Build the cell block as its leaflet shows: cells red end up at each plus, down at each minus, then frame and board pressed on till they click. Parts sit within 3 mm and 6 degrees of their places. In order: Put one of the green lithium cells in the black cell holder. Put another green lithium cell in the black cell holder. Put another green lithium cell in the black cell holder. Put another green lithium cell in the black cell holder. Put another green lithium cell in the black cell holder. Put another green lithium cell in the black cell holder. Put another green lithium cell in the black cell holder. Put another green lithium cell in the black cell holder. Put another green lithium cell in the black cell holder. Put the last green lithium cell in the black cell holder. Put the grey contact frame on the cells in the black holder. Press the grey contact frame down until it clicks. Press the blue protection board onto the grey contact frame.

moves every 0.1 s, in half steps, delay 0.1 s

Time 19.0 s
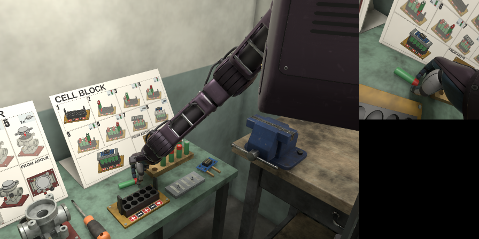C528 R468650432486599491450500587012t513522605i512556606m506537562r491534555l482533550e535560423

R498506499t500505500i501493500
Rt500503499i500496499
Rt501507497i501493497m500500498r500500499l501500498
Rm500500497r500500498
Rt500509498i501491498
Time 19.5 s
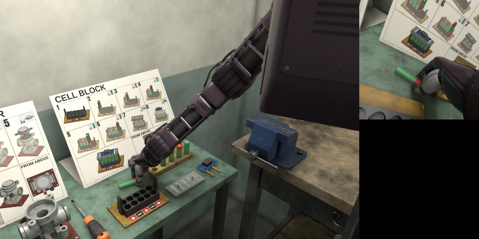C528 R468651432486599492451500587007t513524605i513551606m506537562r491534555l482533550e534561421

R502498496m500500497r500500498l500500498
R502482496
R501462498t501508498m500500497r500500498l500500498
R498440499
R498426499e521462548
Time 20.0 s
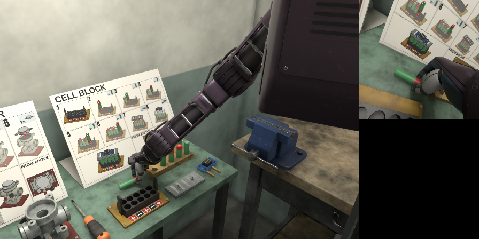C528 R468648432486599492451500587006t512525605i513551606m506537558r491534552l482533547e536559424

R501428498r500501498l500501499e518462545
R501442498e514470534
R501466498e509484518
R499486497e503494508
Re501498503
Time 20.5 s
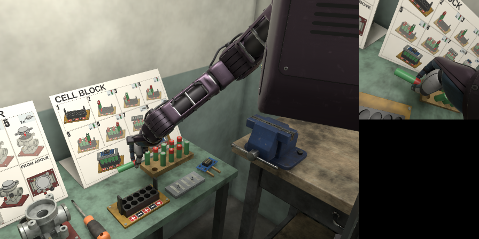C528 R468633432486599492451500587006t512525605i513551606m506537556r492535550l482534545e539552433

hold
hold
hold
R508480497
R521462495501498498500
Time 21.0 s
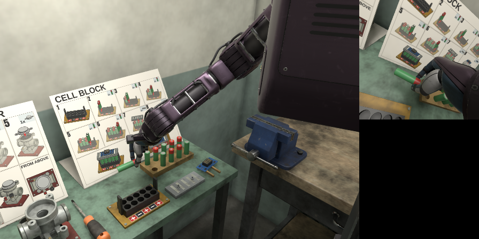C528 R468632432486599492451500587006t512525605i513551606m506537556r492535550l482534545e539552433

R547464492506494492500
R572478487513488484500
R588490481516484477500e537480521
R590498480518480473500
R580516484519480471500
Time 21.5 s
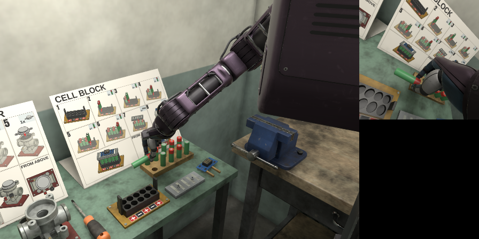C528 R481626430496600498445499583006t512525605i513551606m506537556r492535550l482534545e548547439

R563534485518482473500
R539542488513488482500
R514538494508492488500
R499524493
R490506488
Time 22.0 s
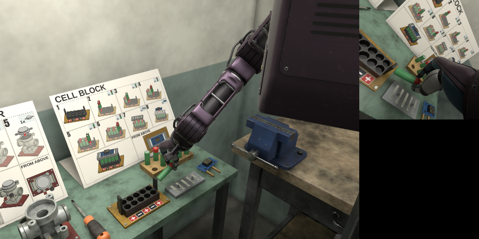C528 R496633428513598512434500575006t512525605i513551606m506537556r492535550l482534545e550549437

R489492490499500502500
R490484493496500504500
R495482493495500506500
R495482493494500508500
R493482492494500508500t502507499
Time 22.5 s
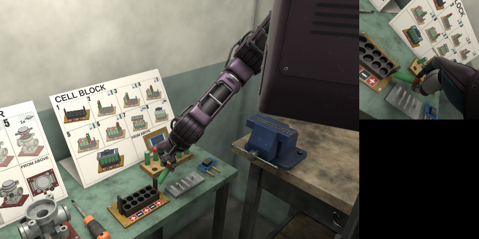C528 R494632426512599510433500575006t512525605i513551606m506537556r492535550l482534545e549549437

R489482490495500506500t502506499i501493498e500488509
R489484490495500506500r500500501
R491488491495500506500m500500501
R495492493t500507499
hold
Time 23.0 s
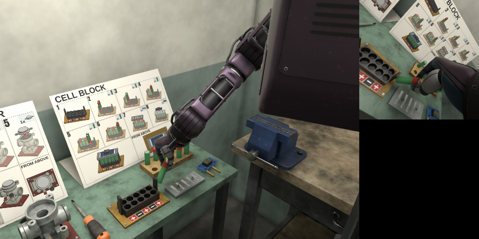C528 R491628424506600505433500575007t513525605i513550606m506537556r492535550l482534545e550547439

R499498497
hold
hold
hold
hold
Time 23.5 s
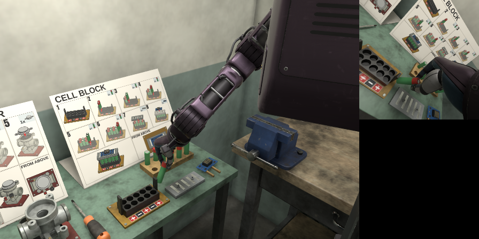C528 R491628424505600505433500575007t513525605i513550606m506537557r492535551l482534545e550547439

R499500497
hold
hold
R499498497
hold
R496496496499500502500
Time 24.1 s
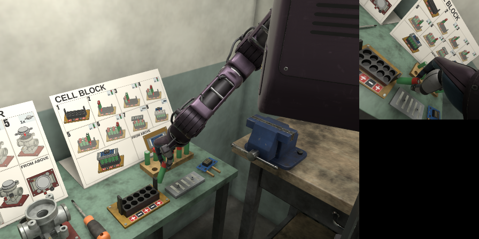C528 R491628424505600505433500575007t513525605i513550606m506537557r492535551l482534545e550547439

R492492494496500504500
R489488490495500506500
R488488487495502506500
R487490487496500504500
R485494486498500504500
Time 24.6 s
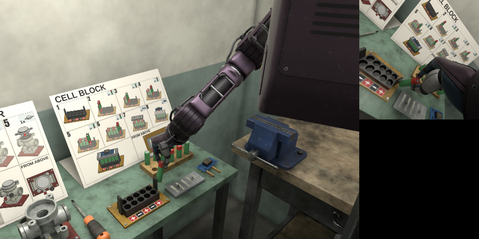C528 R489626422501600501434500575007t513525605i513550606m506537557r492535551l482534545e550547439

R489494490498500504500
R499498497
R505498503
hold
hold
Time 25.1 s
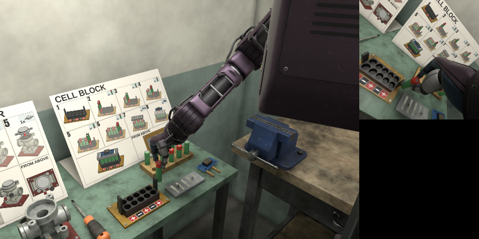C528 R488625421500600500434500575006t513525605i513550606m506537557r492535551l482534545e550547439

hold
R499482497
R499464497
R493446492500498500500
R485440481500494500500e491476513
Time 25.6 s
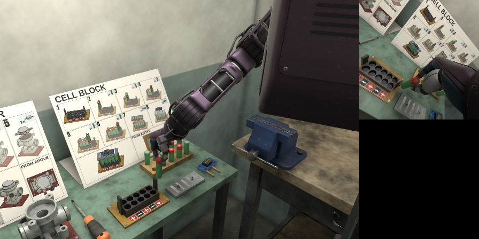C528 R488620421500600500434500575006t513525605i513550606m506537557r492535551l482534545e551546440

R463456457501490498500e466494501
R442476437501486498500e445516481
R430492425500484500500e433528469
R429500427500484500500e432526462
R439520434500486500500e440528459
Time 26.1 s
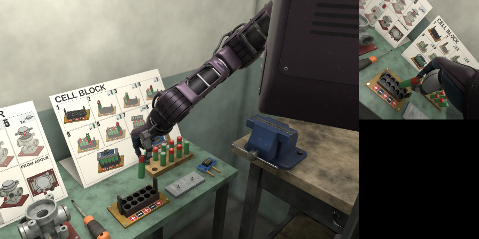C528 R475613408500600500426500567006t513525605i513550606m506537557r492535551l482534545e541546438

R451540446500486500500e453528459
R475556470500488500500e476526468
R492562489499492502500e494522477
R501554498
R501538498t501508498i501493498
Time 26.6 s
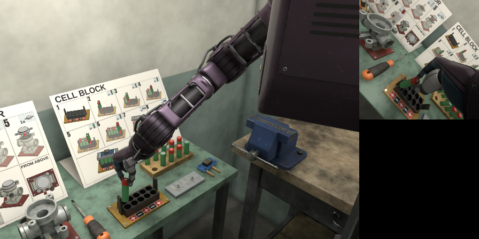C528 R467625399500600500420500560006t513525605i513550606m506537557r492535551l482534545e531553429

R501520498t501509497i501492497m500500499
Rt501507498i501494498
hold
hold
R500498496514500494500m500500501
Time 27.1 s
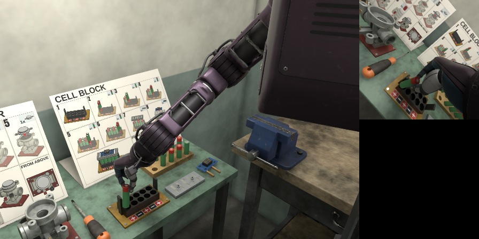C528 R467629399500600500420500560006t513525605i513551606m506537556r492535551l482534545e532555427

R499500493528500489500
R497498492522500491500
hold
R500498500503500499500
hold
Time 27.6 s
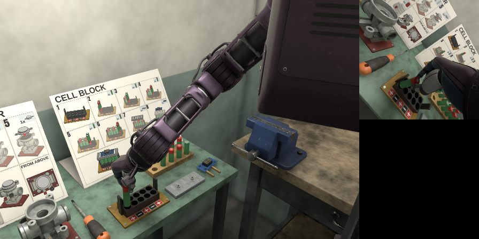C528 R467628399505599513420497560006t513525605i513551606m506537557r492535551l482534545e528556423

R501500498
R499504497
R500508500
R500508500
R502510501
